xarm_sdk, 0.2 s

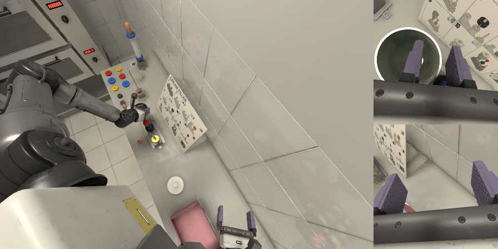R 251 -155 394, 77 54 -35, 57 -82 0, 94. L 308 497 226, 68 23 -69, 32 -95 0, 35. Base. Head 45 69. Camera 200 39 1011, 26 26 -93, 71 -71 0
right.set_servo_cartesian([250.7, -155.3, 394.4, 179.9, -69.7, 34.9])
right.set_gripper_position(850)
left.set_servo_cartesian([307.9, 496.7, 226.4, -179.6, -46.2, 18.3])
left.set_gripper_position(312)
base.move(0.0, 0.0, 0.0)
head.move(44.9, 68.7)

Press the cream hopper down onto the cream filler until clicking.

right.set_servo_cartesian([250.6, -155.3, 394.6, 180.0, -69.7, 34.8])
left.set_servo_cartesian([298.2, 523.8, 230.2, -179.9, -46.2, 18.1])
left.set_gripper_position(633)
head.move(44.8, 68.7)
